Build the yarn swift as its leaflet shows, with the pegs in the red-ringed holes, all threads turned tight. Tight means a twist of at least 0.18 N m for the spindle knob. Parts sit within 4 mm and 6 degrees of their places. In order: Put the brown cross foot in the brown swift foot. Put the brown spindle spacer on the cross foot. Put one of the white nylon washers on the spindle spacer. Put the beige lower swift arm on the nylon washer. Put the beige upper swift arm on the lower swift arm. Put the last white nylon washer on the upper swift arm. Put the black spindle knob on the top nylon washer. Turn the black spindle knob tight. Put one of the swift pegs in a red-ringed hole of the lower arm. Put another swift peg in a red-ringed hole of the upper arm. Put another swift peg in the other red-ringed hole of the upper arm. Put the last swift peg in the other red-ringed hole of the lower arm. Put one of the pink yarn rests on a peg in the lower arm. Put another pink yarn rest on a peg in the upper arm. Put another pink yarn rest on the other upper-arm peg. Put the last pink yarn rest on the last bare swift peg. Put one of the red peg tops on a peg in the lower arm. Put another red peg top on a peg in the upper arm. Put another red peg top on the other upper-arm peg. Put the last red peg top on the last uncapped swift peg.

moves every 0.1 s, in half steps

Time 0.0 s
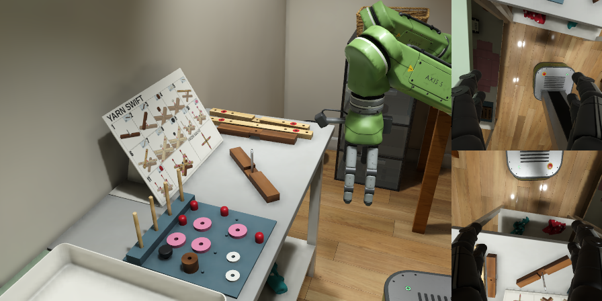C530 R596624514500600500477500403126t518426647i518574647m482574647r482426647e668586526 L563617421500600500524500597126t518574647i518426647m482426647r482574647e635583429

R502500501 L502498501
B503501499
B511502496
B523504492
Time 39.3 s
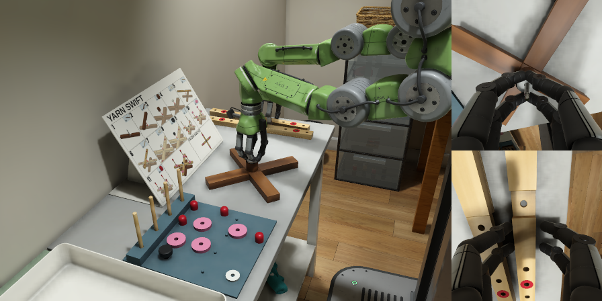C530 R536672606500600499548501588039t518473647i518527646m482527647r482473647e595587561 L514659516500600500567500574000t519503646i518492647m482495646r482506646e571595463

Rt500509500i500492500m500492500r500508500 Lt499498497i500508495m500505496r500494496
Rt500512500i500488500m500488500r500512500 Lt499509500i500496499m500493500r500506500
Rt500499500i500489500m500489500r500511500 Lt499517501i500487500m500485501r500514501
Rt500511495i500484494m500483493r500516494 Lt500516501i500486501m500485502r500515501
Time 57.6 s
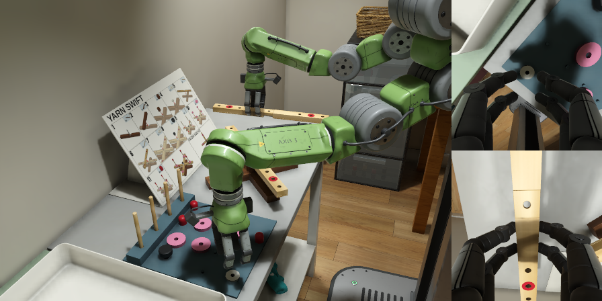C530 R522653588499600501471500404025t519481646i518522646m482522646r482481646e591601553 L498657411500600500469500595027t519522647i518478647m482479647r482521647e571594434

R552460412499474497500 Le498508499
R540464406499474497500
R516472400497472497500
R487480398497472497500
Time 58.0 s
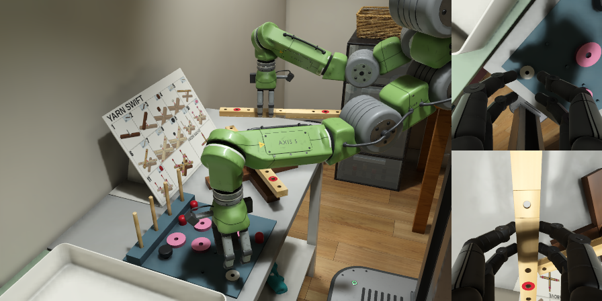C530 R529645565499600500492500400025t519481646i518522646m482522646r482481646e600603544 L498657411500600500469500595027t519522647i518478647m482479647r482521647e571595434

R457492404499474497500
R434502415499474497500
R425506425498474499500
R423506422497474501500
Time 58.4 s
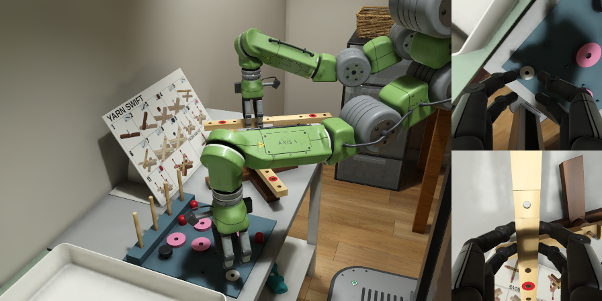C530 R515646548500600500511500401025t519481646i518522646m482522646r482481646e591600539 L497658411500600500469500595027t519522647i518478647m482479647r482521647e571595434

R432502417499474502500
R443496410499472502500
R455490410499476502500
R467488414499480502500
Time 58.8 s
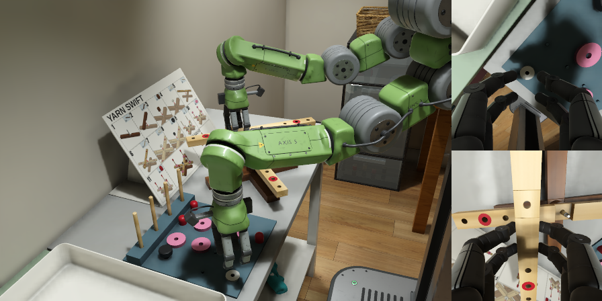C530 R504645531500600500527500404025t519481646i518522646m482522646r482481646e580596532 L497658411500600500469500595027t519522647i518478647m482479647r482521647e571595434

R478488429500484500500
R489490452
R497492473
hold
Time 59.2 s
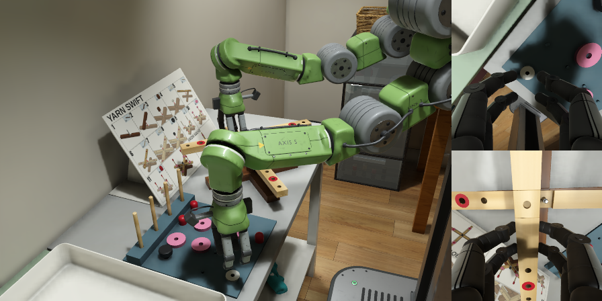C530 R500644520500600501534500406025t519481646i518522646m482522646r482481646e576593527 L497658411500600500469500595027t519522647i518478647m482479647r482521647e571595434

Ri500455472m500455472r500542474
hold
hold
hold
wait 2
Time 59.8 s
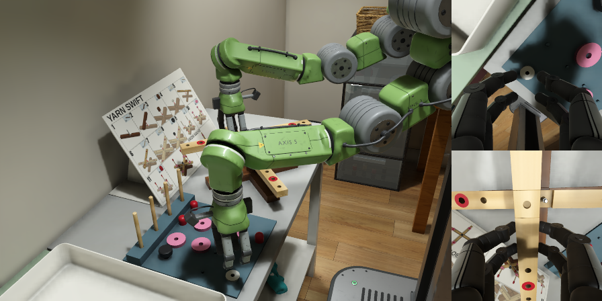C530 R500644519500600500534500406025t519481646i518522646m482521646r482480646e576593527 L497658411500600500469500595027t519522647i518478647m482479647r482521647e571595434

hold
R509502486e502506494
R514506471499500497500e502508488
R514514465499500496500
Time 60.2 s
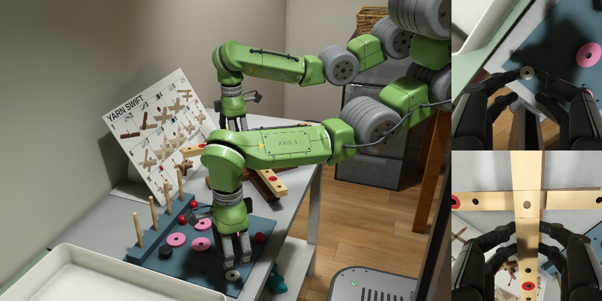C530 R502645516501600500534500406025t519481646i518522646m482521646r482480646e577594526 L497658411500600500469500595027t519522647i518478647m482479647r482521647e571595434

R511518470
R508524484501500498500
R506526496
R504526501
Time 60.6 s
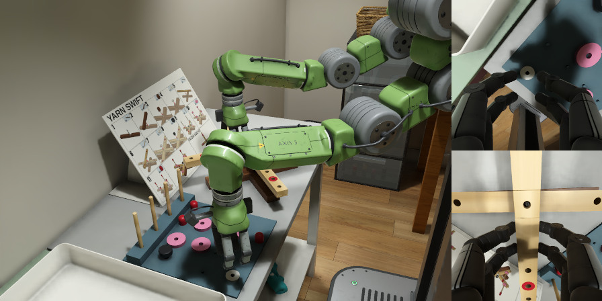C530 R502650512502600500534500406025t519481646i518522646m482521646r482480646e577595525 L497658411500600500469500595027t519522647i518478647m482479647r482521647e571595434

R502522501
R502514501
R500504500
hold
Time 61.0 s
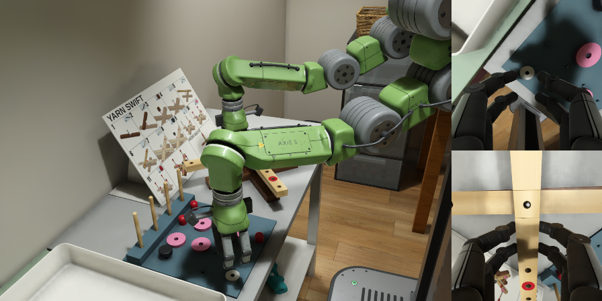C530 R502654512502600500534499406025t519481646i518522646m482521646r482480646e577596525 L497658411500600500469500595027t519522647i518478647m482479647r482521647e571595434

R503498499
R507498498
R508498501
R505498504
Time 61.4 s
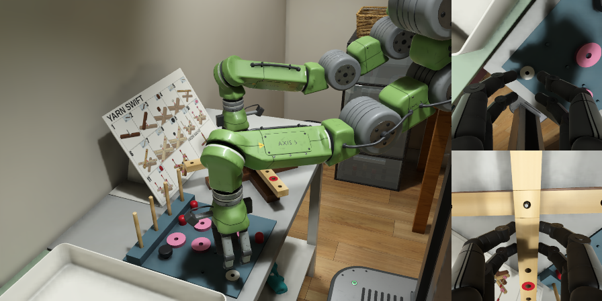C530 R503654512502600500534499406025t519481646i518522646m482521646r482480646e578597524 L497658411500600500469500595027t519522647i518478647m482479647r482521647e571595434

R502500505
R501500504
R499500504
R501500503
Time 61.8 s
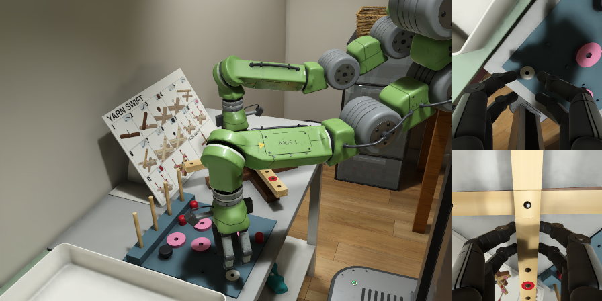C530 R502654512502600500534499406025t519481646i518522646m482521646r482480646e577596525 L498658411500600500469500595027t519522647i518478647m482479647r482521647e571595434

R503500499
R503500499500500500500
hold
hold
hold
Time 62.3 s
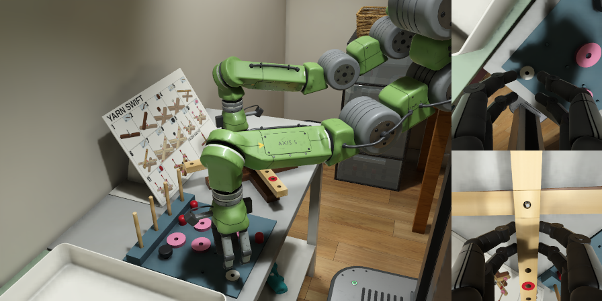C530 R502654512503600500534499406025t519481646i518522646m482521646r482481646e577596525 L497658411500600500469500595027t519522647i518478647m482479647r482521647e571595434

R504496501t499531483i501455471r501542475
hold
L504508501
R504500501 L504524501
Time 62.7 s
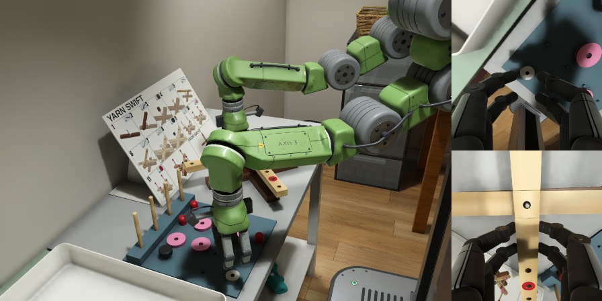C530 R502654512502600500534499406025t518481646i518522646m482522646r482481646e577596525 L497658411500600500469500595027t519522647i518478647m482479647r482521647e571595434

R504502501 L503540503
R504504501 L503552503
R502506501 L503552503
R502510501 L502542501
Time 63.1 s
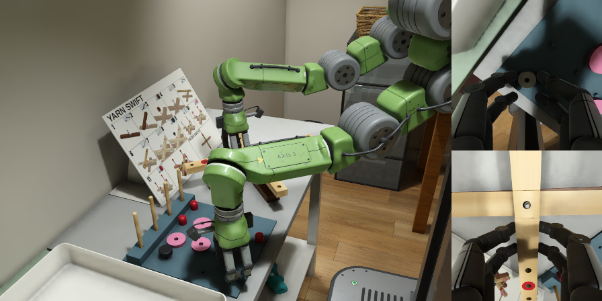C530 R503655512502600500534499406025t518481646i518522646m482521646r482481646e577597525 L498667411501600500469500595027t519522647i518478647m482479647r482521647e571599434

R504510501 L502526501
R504506501
R503502503
R502502501
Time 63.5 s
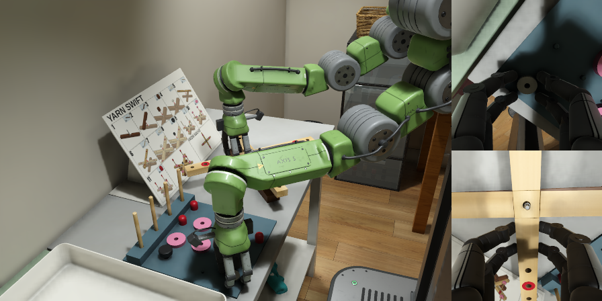C530 R503657512502600500534499406025t518481646i518522646m482521646r482481646e577597525 L498672411500600500469500595027t519522647i518479647m482479646r482521646e571600434

hold
hold
hold
Rt500517493i500474489m500474489r500523490 Lt500495500i500505500m500505500r500496500
Rt500499500i500499500m500499500r500501500
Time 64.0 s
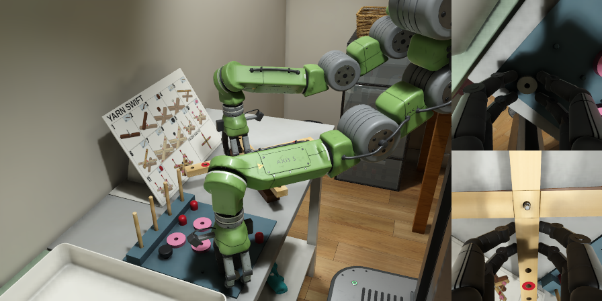C530 R503658512502600500534499406025t518480646i518522646m482522646r482480646e577597525 L497672411500600500469500595026t519521647i518479647m482479646r482521646e571600434

Ri500501500m500501500r500499500 Lt500495500r500495500
Rt500499500i500501500m500501500r500499500 Lt500495500i500505500m500505500r500495500
Rt500499500i500501500m500501500r500499500 Lt500495500i500505500m500505500r500495500
Rt500498500i500502500m500502500r500498500 Lt500495500i500505500r500495500
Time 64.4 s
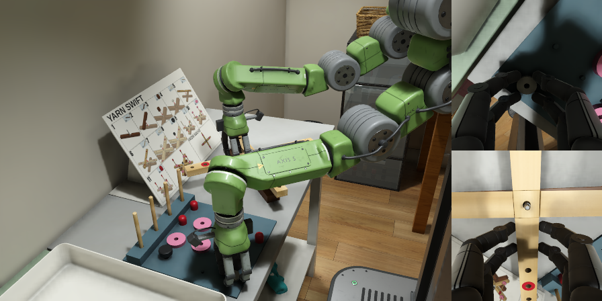C530 R503658512502600500534499406031t518478646i518524647m482524647r482478646e577597525 L497672411500600500469500595014t519514647i518484647m482485646r482515646e571600434

Rt500491500i500508500m500508500r500491500 Lt500495500i500505500m500505500r500495500
Rt500489500i500511500m500511500r500488500 Lt500495500i500505500m500505500r500495500
Ri500508500m500508500r500490500 Lt500495500i500505500r500495500
Rr500495500 Lt500495500i500505500m500505500r500495500
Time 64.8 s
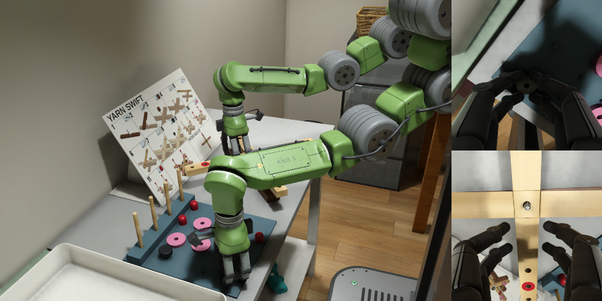C530 R503658512503600500534499406050t518468646i518533647m482533647r482468646e577597525 L497671411500600500469500595005t519510647i518489647m482489647r482511647e571600434

R502500501 Lt500497499i500504499m500504499r500497499
Lt500495497i500508496m500509496r500492496
L506502502m500508496
R502500501 L504496501t500494497i500509496m500509496r500491496
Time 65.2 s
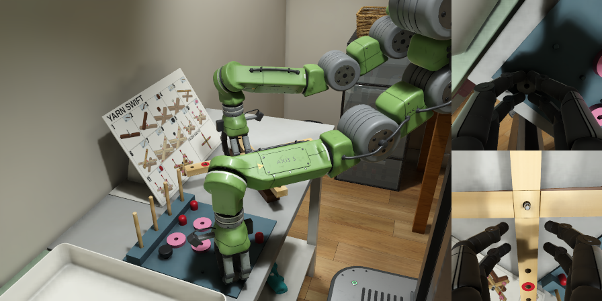C530 R503658512503600500534499406052t518466646i518534647m482534647r482466646e577597525 L497672411500600500469500595000t519507646i518491646m482491646r482510646e571600434

L504490501t500495498m500509496r500490496
R504498501 L504484501t499494498i500510496m500510496r500489496
R504496501 L502474505500502500500t499493497i500512495m500511495r500487495
L502464513t499492496m500512494r500486494
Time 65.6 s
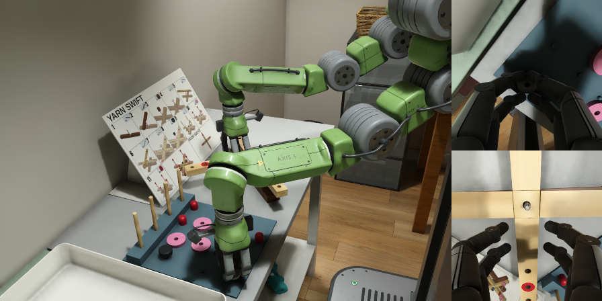C530 R503658512503600500534499406052t518466646i518534647m482534647r482466646e577597525 L498669411500600500470500595000t519506646i518492646m482492646r482509646e571599434

R501486503 L498456531500506500500
R501468503 L496450554500514500500
R521460507499500502500 L493446574500522500500
R553466517498500506500 L492446588500528500500
